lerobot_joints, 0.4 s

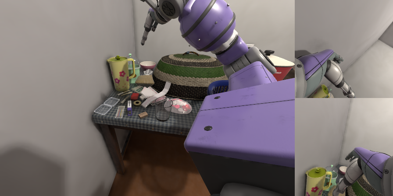R joints 88 91 -17 112 47 -81 75, 498 -524 372, 62 -14 -77, 42 -77 48, 72, tips 15 -12 123, 15 106 124, 6 44 74, -10 40 66. L joints 105 16 -29 120 46 -50 110, 455 -82 526, -9 -98 16, -95 4 -31, 96, tips 15 12 123, 21 -106 124, 4 -106 125, -13 -107 122. Torso joints 324. Camera 165 -72 408, 47 -67 -57, -82 -58 0
{"right_j1.pos": 88.2, "right_j2.pos": 91.3, "right_j3.pos": -17.3, "right_j4.pos": 112.1, "right_j5.pos": 47.4, "right_j6.pos": -80.5, "right_j7.pos": 75.3, "right_grip.pos": 75, "right_thumb_x.pos": 15.1, "right_thumb_y.pos": -12.3, "right_thumb_z.pos": 123.0, "right_index_x.pos": 15.4, "right_index_y.pos": 105.6, "right_index_z.pos": 123.8, "right_middle_x.pos": 6.0, "right_middle_y.pos": 43.9, "right_middle_z.pos": 74.0, "right_ring_x.pos": -10.1, "right_ring_y.pos": 39.9, "right_ring_z.pos": 66.2, "left_j1.pos": 105.0, "left_j2.pos": 16.0, "left_j3.pos": -28.8, "left_j4.pos": 119.9, "left_j5.pos": 45.9, "left_j6.pos": -49.9, "left_j7.pos": 110.3, "left_grip.pos": 100, "left_thumb_x.pos": 15.0, "left_thumb_y.pos": 12.0, "left_thumb_z.pos": 123.1, "left_index_x.pos": 21.1, "left_index_y.pos": -105.6, "left_index_z.pos": 124.2, "left_middle_x.pos": 4.0, "left_middle_y.pos": -106.2, "left_middle_z.pos": 125.3, "left_ring_x.pos": -12.6, "left_ring_y.pos": -106.9, "left_ring_z.pos": 121.5, "t1.pos": 323.8}

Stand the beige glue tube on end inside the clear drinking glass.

{"right_j1.pos": 87.7, "right_j2.pos": 90.6, "right_j3.pos": -17.6, "right_j4.pos": 110.6, "right_j5.pos": 48.4, "right_j6.pos": -79.7, "right_j7.pos": 73.9, "right_grip.pos": 75, "right_thumb_x.pos": 14.9, "right_thumb_y.pos": -12.0, "right_thumb_z.pos": 123.1, "right_index_x.pos": 15.6, "right_index_y.pos": 105.6, "right_index_z.pos": 124.2, "right_middle_x.pos": 6.0, "right_middle_y.pos": 43.9, "right_middle_z.pos": 73.9, "right_ring_x.pos": -10.1, "right_ring_y.pos": 39.9, "right_ring_z.pos": 66.1, "left_j1.pos": 105.0, "left_j2.pos": 15.9, "left_j3.pos": -28.8, "left_j4.pos": 119.9, "left_j5.pos": 45.9, "left_j6.pos": -49.9, "left_j7.pos": 110.3, "left_grip.pos": 100, "left_thumb_x.pos": 15.0, "left_thumb_y.pos": 12.0, "left_thumb_z.pos": 123.1, "left_index_x.pos": 21.1, "left_index_y.pos": -105.6, "left_index_z.pos": 124.2, "left_middle_x.pos": 4.0, "left_middle_y.pos": -106.2, "left_middle_z.pos": 125.3, "left_ring_x.pos": -12.6, "left_ring_y.pos": -106.9, "left_ring_z.pos": 121.5, "t1.pos": 323.8}
